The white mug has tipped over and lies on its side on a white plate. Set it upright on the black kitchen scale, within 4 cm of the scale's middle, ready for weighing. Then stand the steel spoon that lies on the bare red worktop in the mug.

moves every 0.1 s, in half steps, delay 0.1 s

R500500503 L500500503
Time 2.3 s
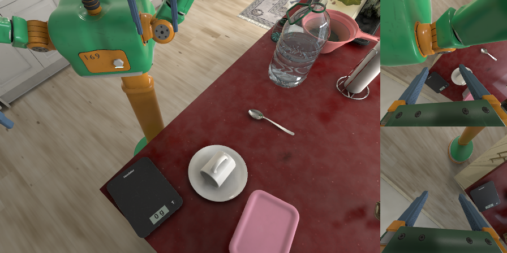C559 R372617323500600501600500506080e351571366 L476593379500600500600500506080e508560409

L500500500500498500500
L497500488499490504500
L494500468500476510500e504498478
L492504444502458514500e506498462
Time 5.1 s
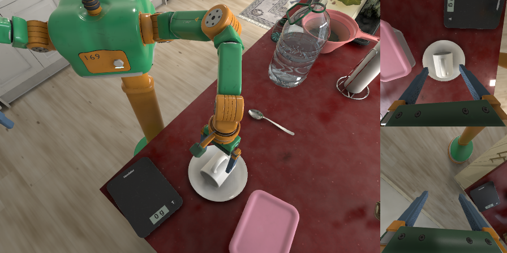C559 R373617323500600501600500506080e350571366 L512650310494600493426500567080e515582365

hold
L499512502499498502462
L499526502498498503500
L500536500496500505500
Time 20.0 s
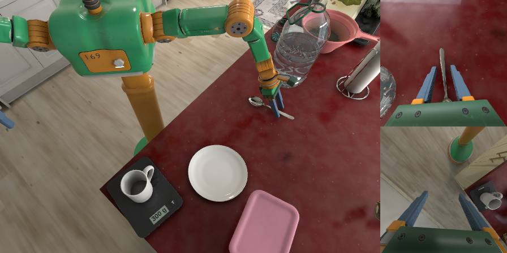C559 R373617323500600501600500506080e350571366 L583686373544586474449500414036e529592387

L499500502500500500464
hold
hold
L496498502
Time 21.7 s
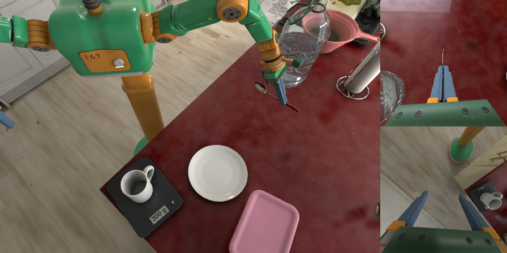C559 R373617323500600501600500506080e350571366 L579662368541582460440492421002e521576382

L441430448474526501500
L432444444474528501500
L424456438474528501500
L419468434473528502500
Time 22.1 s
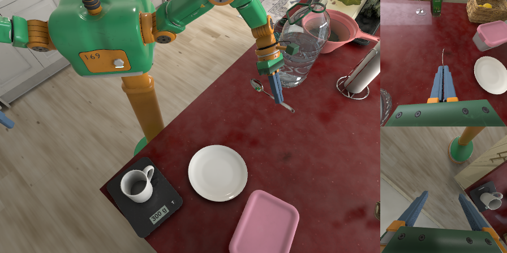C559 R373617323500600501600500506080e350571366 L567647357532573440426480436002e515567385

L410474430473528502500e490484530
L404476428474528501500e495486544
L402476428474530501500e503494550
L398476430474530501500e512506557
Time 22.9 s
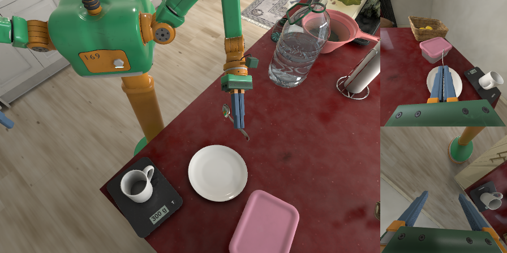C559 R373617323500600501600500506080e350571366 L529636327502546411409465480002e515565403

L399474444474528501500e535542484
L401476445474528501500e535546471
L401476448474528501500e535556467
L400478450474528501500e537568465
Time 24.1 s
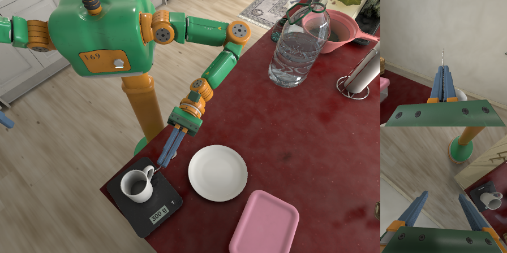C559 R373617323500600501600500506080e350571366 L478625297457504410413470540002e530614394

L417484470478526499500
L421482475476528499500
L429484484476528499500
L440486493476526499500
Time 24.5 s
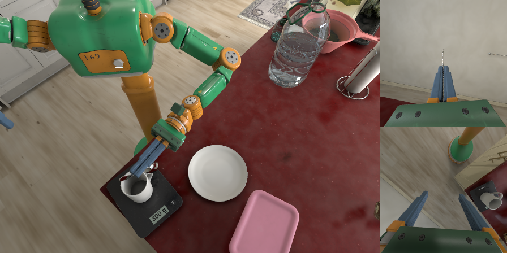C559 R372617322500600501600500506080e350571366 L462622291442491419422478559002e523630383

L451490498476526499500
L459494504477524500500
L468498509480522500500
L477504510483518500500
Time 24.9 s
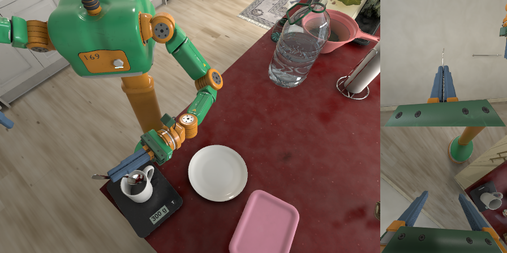C559 R372617323500600501600500506080e350571367 L451620289427478435435491576002e509643376

L486506509487514500500
L494506508493510500500
L498504506496504499500
hold
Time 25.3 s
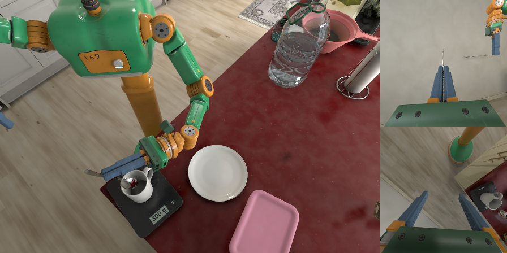C559 R372617323500600501600500506080e350571367 L448621290421472446444499583002e503645373

hold
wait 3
L502500504
hold
hold
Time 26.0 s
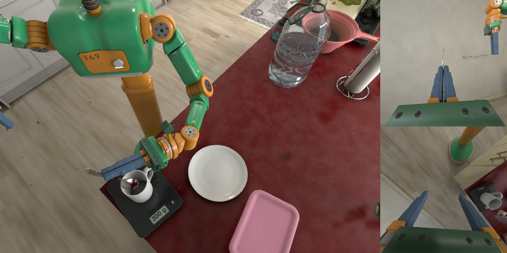C559 R372617323500600501600500506080e350571366 L448622291420472446444499583002e503646373

hold
L500504507502506501500
L498512513504510501500
L496524515507514500500
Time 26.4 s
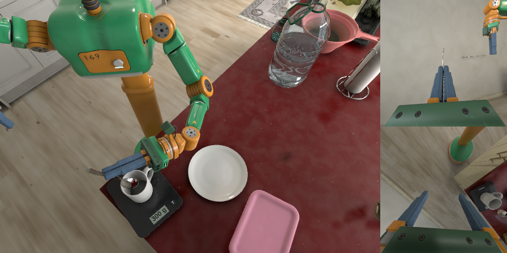C559 R372617323500600501600500506080e350571366 L448622291419472448447498585002e503646373

L495536516508518499500
L496546515508522499500
L496554512507522498500
L498560509507516498500
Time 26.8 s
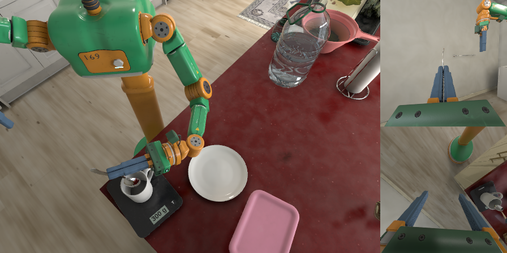C559 R372617323500600501600500506080e350571366 L447631294413474459459493591002e502645371

L501560506507512498500
L502554504
L503548502
L503540502
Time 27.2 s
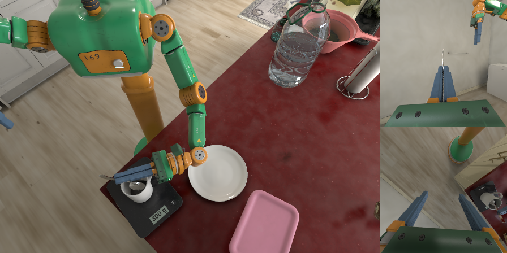C559 R372617323500600501600500506080e350571367 L447643295410476464465490593002e497644366

L502532504500502497500
L502522504
L502514501
hold
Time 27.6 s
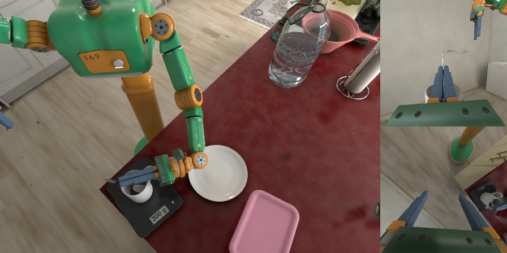C559 R372617323500600501600500506080e350571367 L447650295409476465466491594002e494642362

hold
hold
L501498506
hold
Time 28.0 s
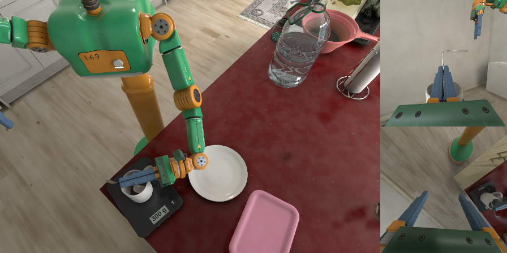C559 R372617323500600501600500506080e350571367 L447650295409477465466491594002e493642361

hold
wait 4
L501496506
hold
L499498504
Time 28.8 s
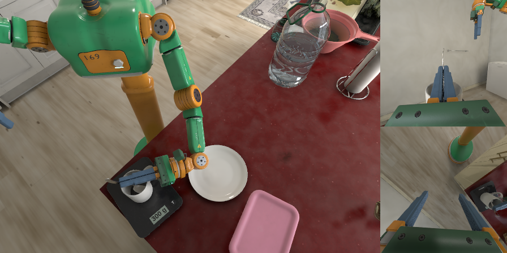C559 R372617323500600501600500506080e350571367 L447650295409477465466491594002e494642362

hold
L500498503500500500530
hold
hold
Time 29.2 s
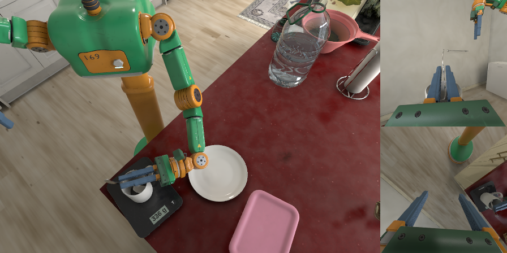C559 R372617323500600501600500506080e350571366 L447650295409477465466491594021e494642362

hold
L505496506500500500512
L516492509
L534484515
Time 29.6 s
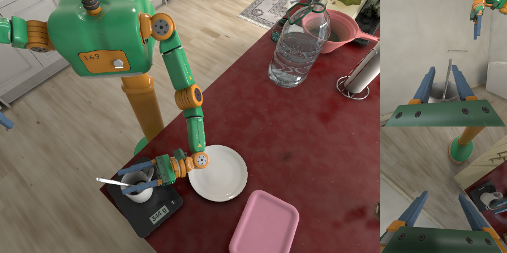C559 R372617323500600501600500506080e350571366 L448650295409477465466491594044e494642362

L550474523
L562470527
L567468528500500503500
L565468527
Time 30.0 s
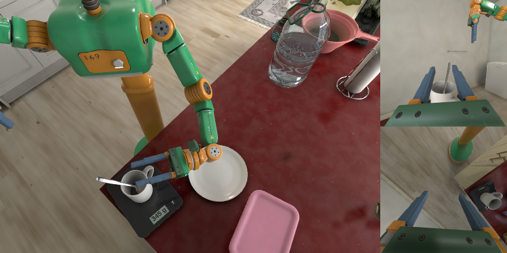C559 R372617323500600501600500506080e350571366 L460645300409477465466491593044e502643368

L561468526
L553472523500500500500
L542478517
L528486513
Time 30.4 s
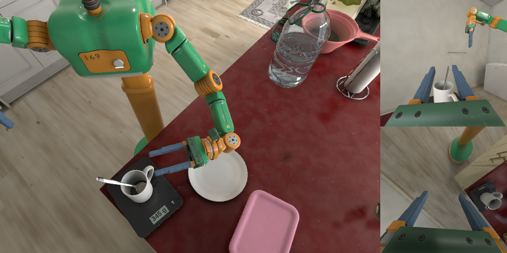C559 R373617323500600501600500506080e350571366 L472638305409477464466490593044e510640373

hold
hold
hold
hold
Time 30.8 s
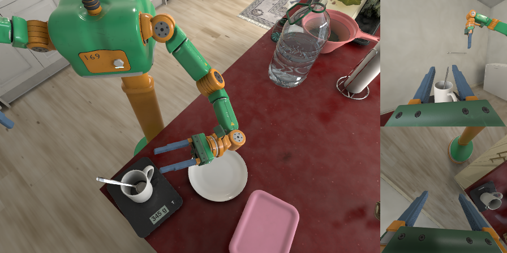C559 R373617323500600501600500506080e350571366 L475637306409477464466490593044e512639374

hold
L499500502
hold
hold
hold
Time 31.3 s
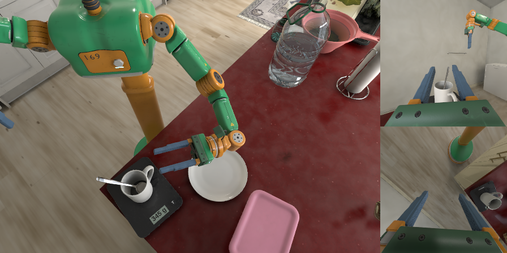C559 R373617323500600501600500506080e350571366 L475637306409477465466490594044e511639374

hold
hold
hold
hold
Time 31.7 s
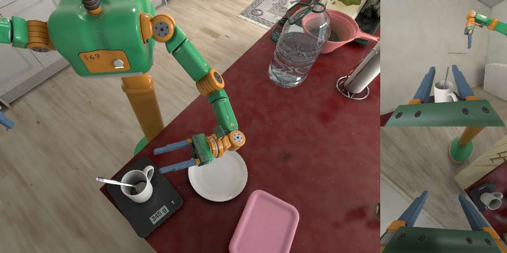C559 R373617323500600501600500506080e350571366 L474637306409477465466490593044e511639374

hold
hold
hold
hold
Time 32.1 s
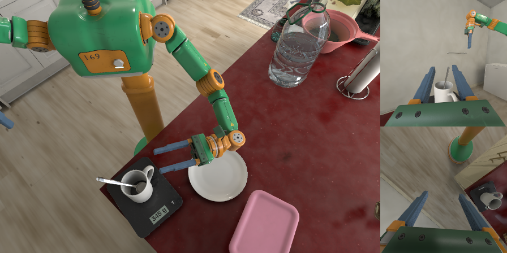C559 R373617323500600501600500506080e350571366 L475637306409477465466490593044e511639374

done
